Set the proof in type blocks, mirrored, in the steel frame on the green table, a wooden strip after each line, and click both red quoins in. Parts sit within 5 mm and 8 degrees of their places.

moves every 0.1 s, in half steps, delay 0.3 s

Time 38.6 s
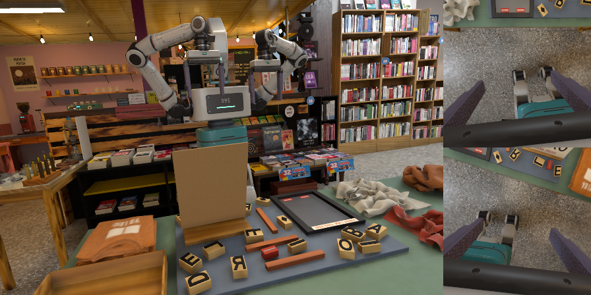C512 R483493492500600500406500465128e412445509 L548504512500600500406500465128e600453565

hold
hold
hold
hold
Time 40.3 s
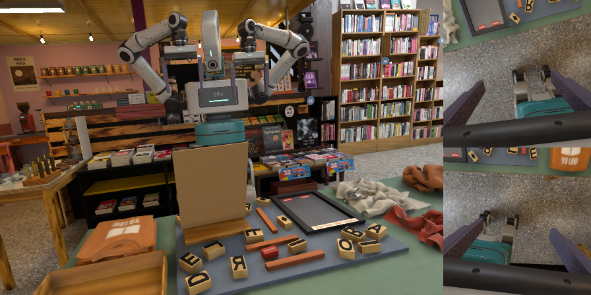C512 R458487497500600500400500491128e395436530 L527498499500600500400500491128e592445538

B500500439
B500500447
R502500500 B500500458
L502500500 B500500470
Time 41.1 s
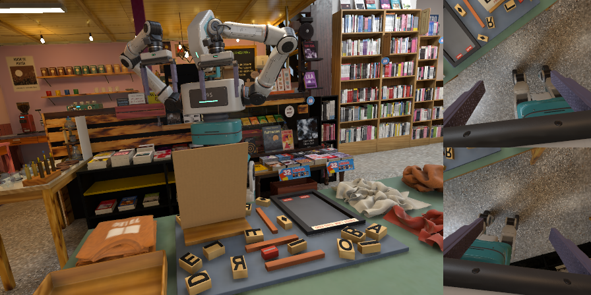C512 R431487512500600500403500524128e382436566 L496498492500600500403500524128e569444505

B531500504
B542500504
B550500506
B557501507
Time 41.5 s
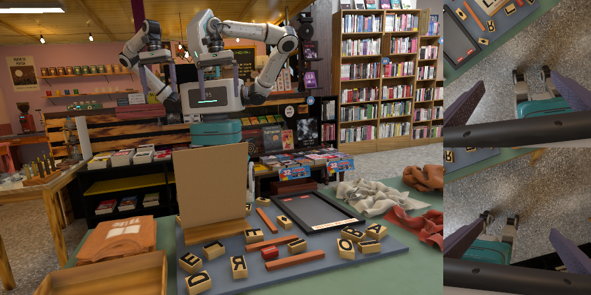C512 R430487507500600500403500524128e381436563 L496498487500600500403500524128e569445501

B561501507
B563500507
B563500508
B561500508
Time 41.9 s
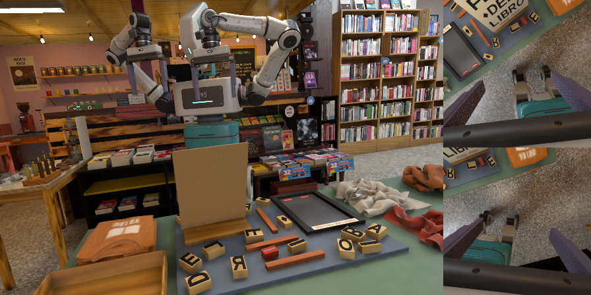C512 R426487483500600500402500522128e376436540 L492498464500600500402500522128e565445482

B556501507
B549501506
B541500505
B531500504
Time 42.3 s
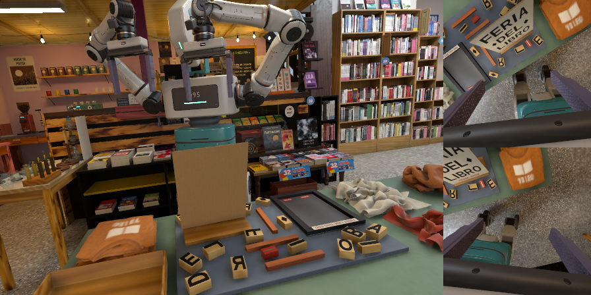C512 R421487454500600500402500520128e371436510 L488498436500600500402500520128e561445456

B520500503
B509500501
hold
hold
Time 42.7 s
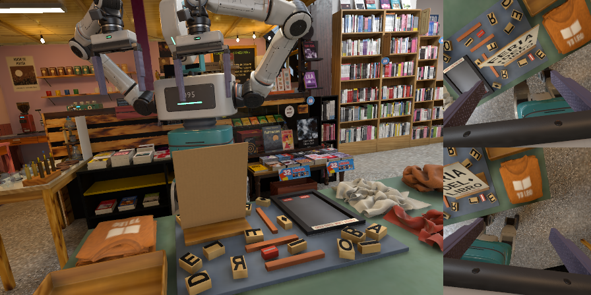C512 R419488436500600500402500518128e368436490 L486498420500600500402500518128e558445439

hold
hold
hold
hold
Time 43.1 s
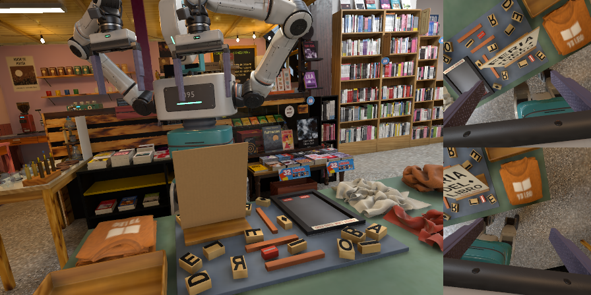C512 R419487436500600500402500518128e367436487 L486498420500600500402500518128e558445437

hold
L511510481500516500460
L523522460502536500460
L532536444502554500460
L536548435502566502500
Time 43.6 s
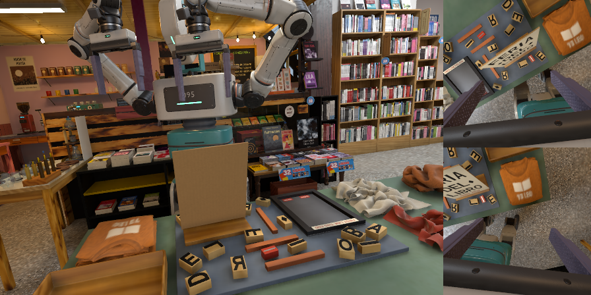C512 R419487436500600500402500518128e367436487 L486498419500600500402500518128e558445437

L536556435502570502460e520550475
L534560439502570502460e517546479
L530564446502570502471e517548481
L529570454500572502500e517550483
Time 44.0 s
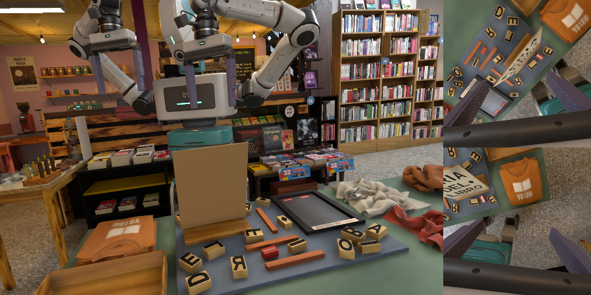C512 R419487435500600500402500518128e367436487 L493505408500600502416499554102e562454431

L529576460500572502500e519550487
L528580468500572504500e519548491
L524582474500572504500e520544495
L523584482500572504500
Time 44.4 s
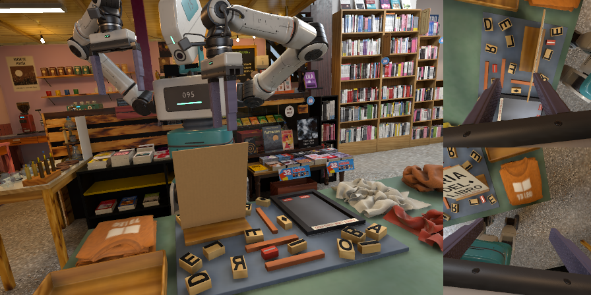C512 R419487435500600500402500518128e367436487 L500520396500600505456496590059e566465426

L521588490500572504500
L520590495500572504500
L518588503500572506500
L517590509502572506500e518538505
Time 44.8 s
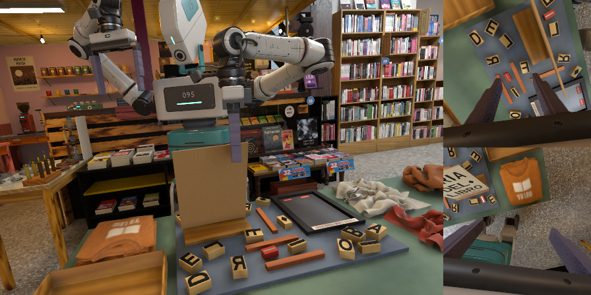C512 R419487435500600500402500518128e367436487 L506539390499600506510494599059e570476425

L515590515502570506500e512534503
L513590519502570506500e510536503
L512588525503572508500e515538507
L512584529503570508500e510536505
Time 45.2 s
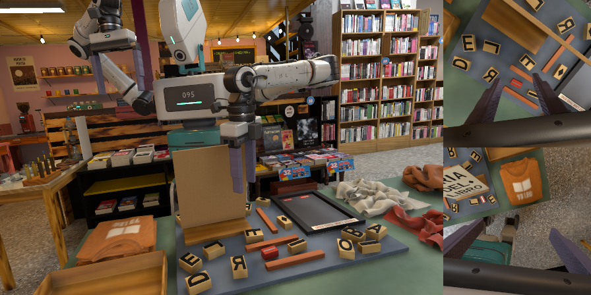C512 R419487435500600500402500518128e367436487 L510559390499600508561494579059e574486425

L510574529502560506500
L508560526502548506500
L507540520500532504500
L505524514500520502500
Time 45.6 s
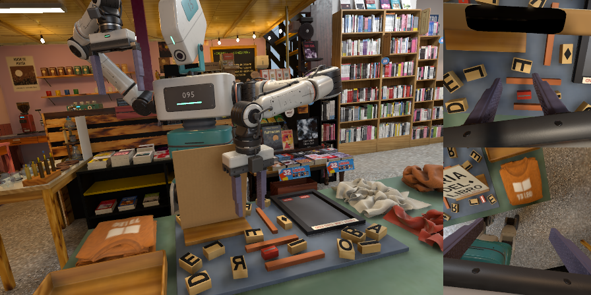C512 R419487435500600500402500518128e367436487 L513579396499599511593497535059e576494426

L502510506500510502500
hold
hold
hold
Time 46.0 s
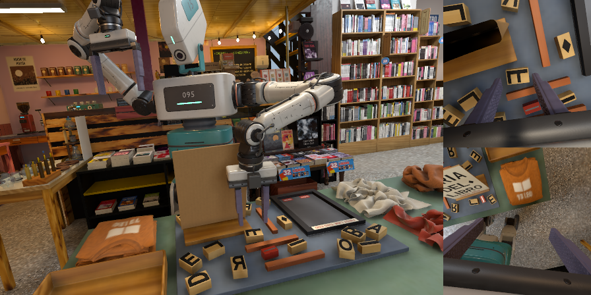C512 R419487435500600500402500518128e367436487 L514588400499599512600500509059e578499427

L500524500
L500548502500498500500
L500546502
L500530500500500500487
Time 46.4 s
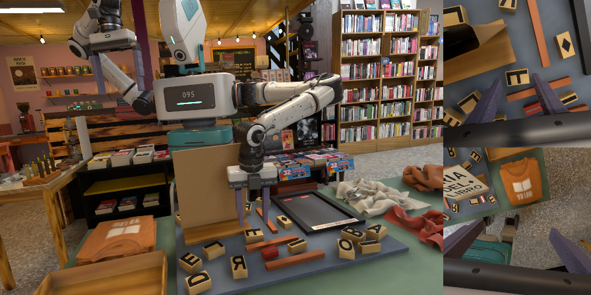C512 R419487435500600500402500518128e367436487 L514589400499599512600500508059e578499427

L500516500
hold
L500500500498502500500
hold
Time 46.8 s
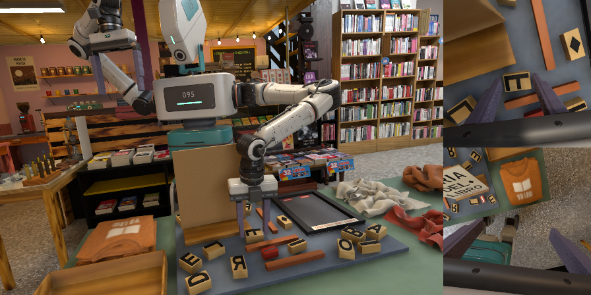C512 R419487435500600500402500518128e367436487 L514598401499599512600500508059e576503426

hold
hold
L500500500502500500495
hold
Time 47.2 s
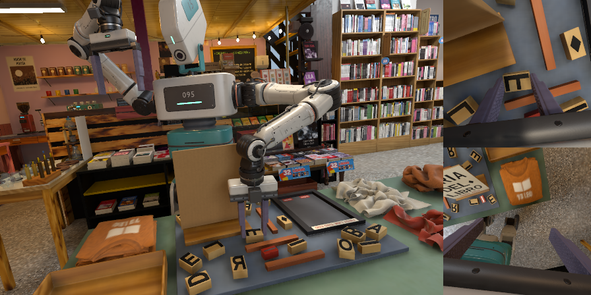C512 R419487435500600500402500518128e367436487 L514598401499599511600500507050e576503426

L500500500500500500500
L500500500
L500494500
L500468500
L502442502500496500500e510470505
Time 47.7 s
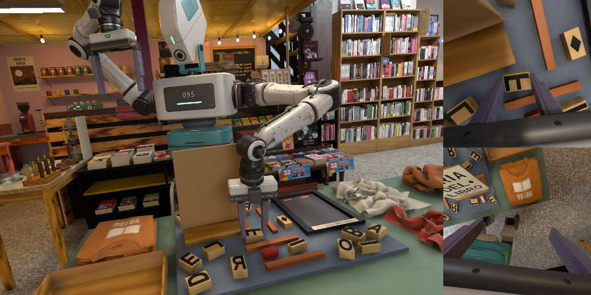C512 R419487435500600500402500518128e367436487 L514598401499599512600500507050e576503426

L514442505498478498500
L533458508498458498500
L547476511498444498500
L555488512498436498500
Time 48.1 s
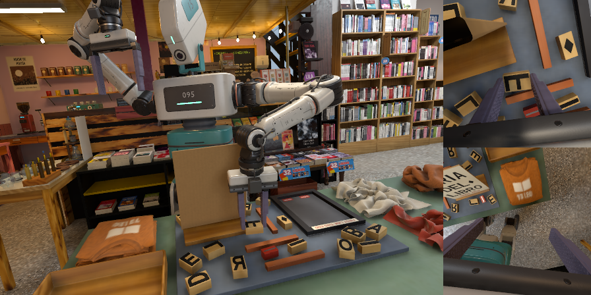C512 R419487435500600500402500518128e367436487 L515590401499599511599500511050e578500427

L557496514498432498500
L559500516498432498500
L561502516498434500500
L563504514498434500500
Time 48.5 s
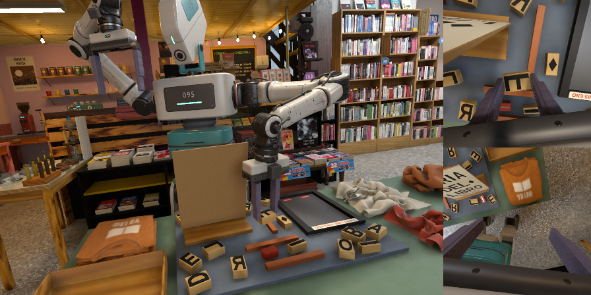C512 R419487435500600500402500518128e367436487 L526585404496600508585500553050e588497436

L563504516500434500500
L563504516502434502500
L563506516500432502500
L565506515500434502500
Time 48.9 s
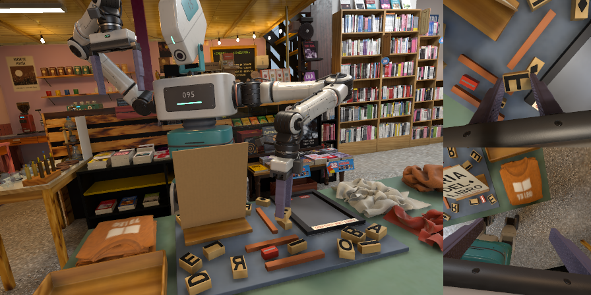C512 R419487435500600500402500518128e367436487 L539586407493600503547501588050e598498450

L557508514502444504500
L547510513502456504500
L535512510500470502500
L523512506500484500500
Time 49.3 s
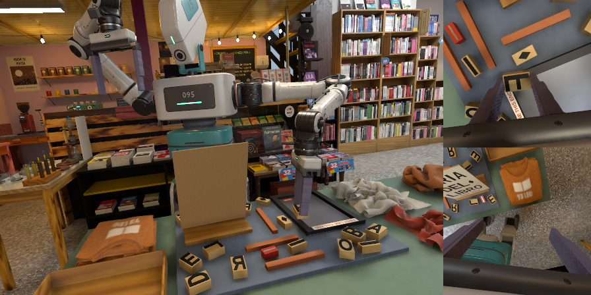C512 R419487435500600500402500518128e367436487 L554587411490599499498501600050e605498466

L510508501500494500500
hold
hold
hold
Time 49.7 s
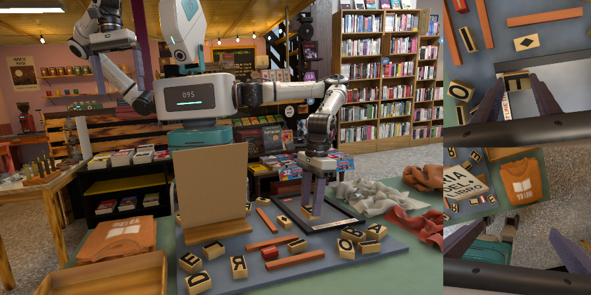C512 R419487436500600500402500518128e367436487 L560589413488599497479500598050e606497474

L498524500
L498546500
L498538498
L495520492500500500510
L496508494500500500506
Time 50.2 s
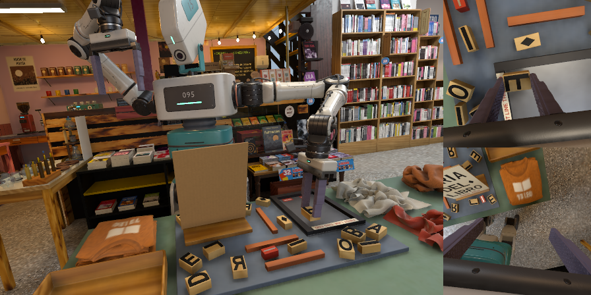C512 R419487436500600500402500518128e367436487 L560592412488599497479500598050e606497473

hold
hold
hold
hold
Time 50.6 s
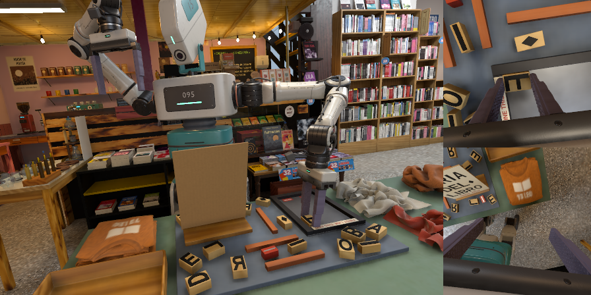C512 R419487436500600500402500518128e367436487 L560597412488599498479500598058e606498469

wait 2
L500474500
L494452496500498500500
L463464483500496500500
L429488467502494498503
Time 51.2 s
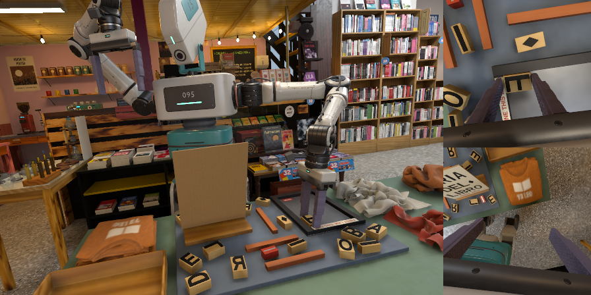C512 R419487435500600500402500518128e367436487 L559597412488599498479500598056e606498469

L407500456502492496500e465502398
L401502455502492496500e452496391
L401498455502492498500
L399498459502488500500
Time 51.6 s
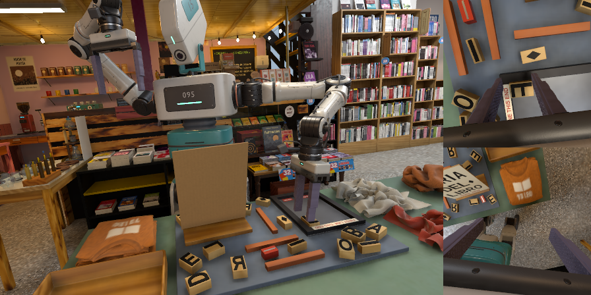C512 R419487436500600500402500518128e367436487 L551590408489599497476500597056e604498464

L397500459502484500500
L399500459502482498500
L397498459502476498500
L397496461502472498500e411500432
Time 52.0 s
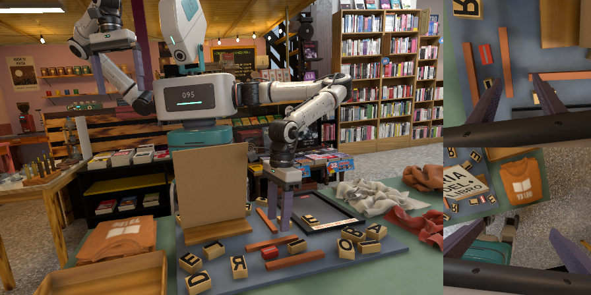C512 R419487435500600500402500518128e367436487 L529590398491600499469499595059e592498441

L397496463502472498500
L397496463500470496500
L397498463500468496500
L399496463500470496500
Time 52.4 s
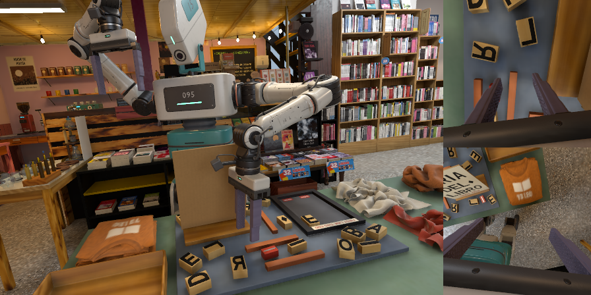C512 R419487435500600500402500518128e367436487 L506590389494600500452497588059e573499423

L410496468502474496500e398502475
L424498475500480496500
L449498482498486498500
L471500490500492500500
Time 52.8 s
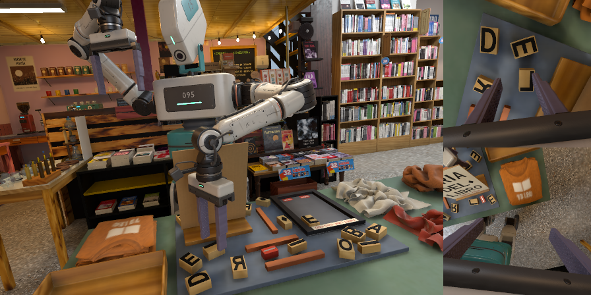C512 R419487435500600500402500518128e367436487 L483589380498600500433499574059e549501413

L488500495500498500500
hold
hold
hold
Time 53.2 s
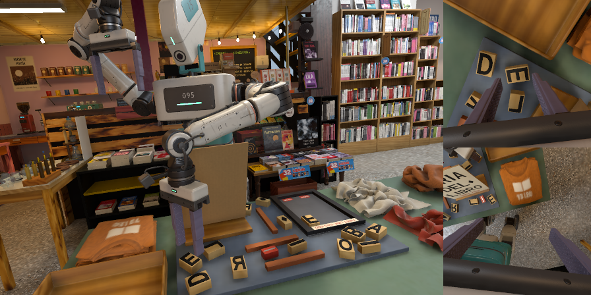C512 R419487435500600500402500518128e368437487 L471589376500600500424500565059e535502411

L502524498
L502548500
L500546502
L500530500498500500487
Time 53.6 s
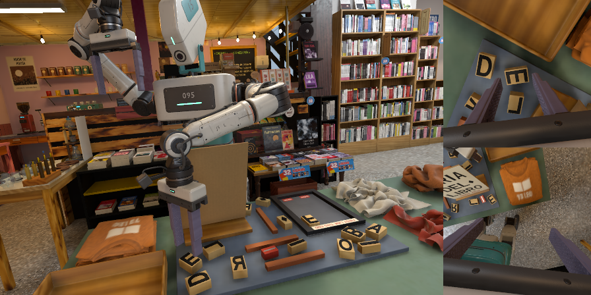C512 R419487435500600500402500518128e367437487 L471589376500600500425500566059e534502411

L500516500
L500506500500498500500
hold
hold
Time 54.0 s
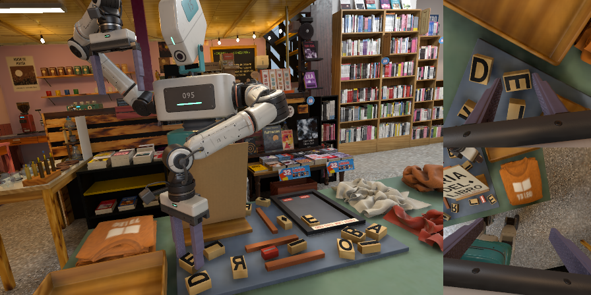C512 R419487435500600500402500518128e368437487 L471598376500600500425500566059e533507411

hold
hold
L500500500500500500495
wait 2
L500468500
L506438502500502500500e518460497
L535444510500510500500
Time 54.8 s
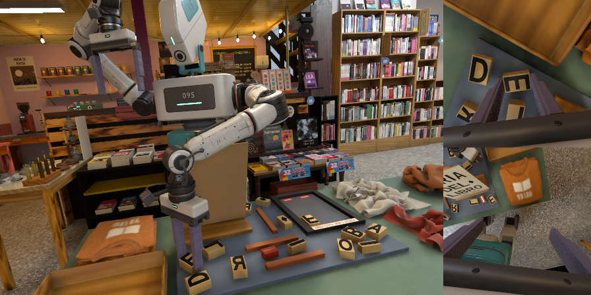C512 R419487435500600500402500518128e368437487 L471599376500600500424500565050e533508411

L568468519500520500500
L590484528502530502500
L600492531502534502500
L603496533502532500500e596486531
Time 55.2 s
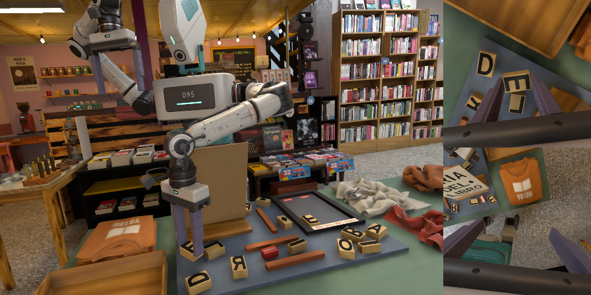C512 R419487436500600500402500518128e367436487 L474589377500600499426501568050e538502411

L603498537502528498500e591484538
L605502537502526498500e589492546
L605504537502522498500e586496552
L603502539502518498500e582492558
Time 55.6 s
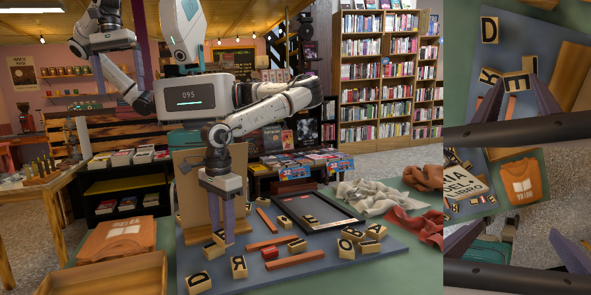C512 R419487435500600500402500518128e367436487 L495587383498600499444500583050e561498417

L601500539502516500500
L601502541502514500500
L601502543500512498500
L601500543500512498500
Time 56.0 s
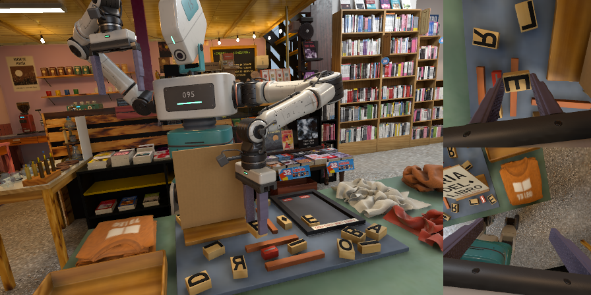C512 R419487435500600500402500518128e367436487 L518587392499600500460500592050e580497429

L599500543502510498500
L599502545502510500500
L597504545500510500500
L585506538500508498500
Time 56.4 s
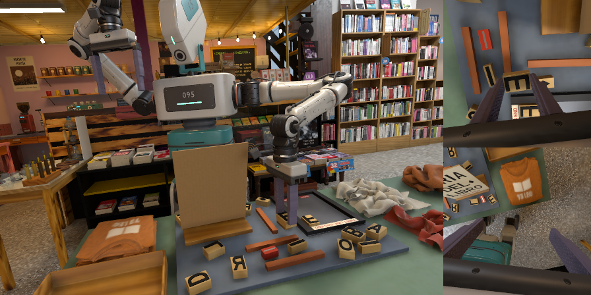C512 R419487435500600500402500518128e367436487 L541587401499600500470500595050e596497448

L566508531500506498500
L544510521500504498500
L527510512
L512506505
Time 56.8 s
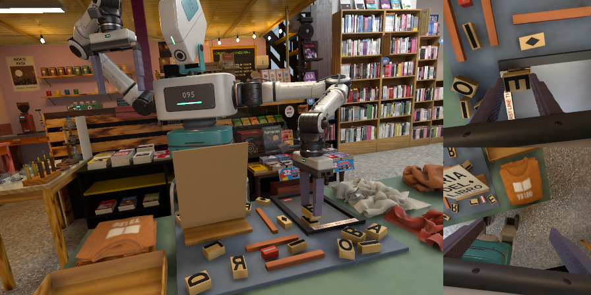C512 R419487436500600500402500518128e367436487 L562588411499600500476500597050e605497468

hold
hold
L500524500
L498546498
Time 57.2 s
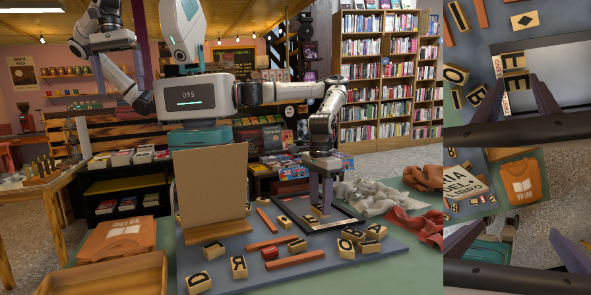C512 R419487435500600500402500518128e367436487 L569590415500600500478500598050e607497475

L496538494
L495520492500500500510
L496508494500500500506
hold
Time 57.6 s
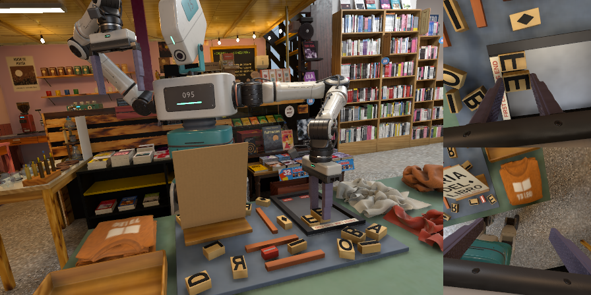C512 R419487436500600500402500518128e367436487 L568595414500600500478500598050e606498472

hold
L500500498
hold
hold
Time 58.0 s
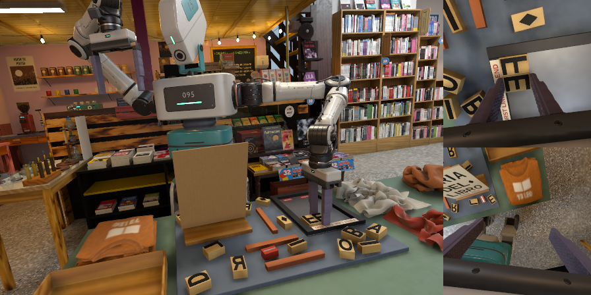C512 R419487436500600500402500518128e367436487 L568598414500600501478500598050e606498470

L500500500
hold
hold
L500474500
